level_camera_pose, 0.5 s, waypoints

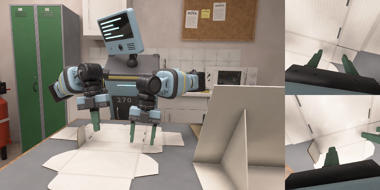R -167 229 659, 14 98 -14, 99 -15 -8, 0. L 3 270 647, -10 99 -5, 99 9 -8, 63. Base. Camera 300, 0 15 99, 100 -2 0
R458557415514598486599485492000 L501567412490599495599509492063 B500500500

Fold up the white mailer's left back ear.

R458572415513598485599486492000 L510572411495600501600505493085
